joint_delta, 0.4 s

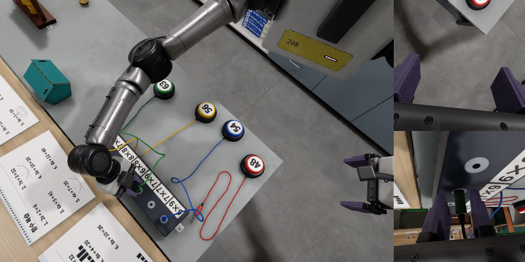R joints 59 35 -49 51 88 -89 -86, 647 -326 80, -3 52 -85, -100 -6 0, 28. L joints 72 45 -54 116 -83 100 -14, 454 170 291, -5 -31 -95, -99 -11 8, 94. Torso joints 491. Base. Camera 728 -180 775, -43 -6 -90, -40 91 13

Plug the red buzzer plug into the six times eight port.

R541538501577477458515500
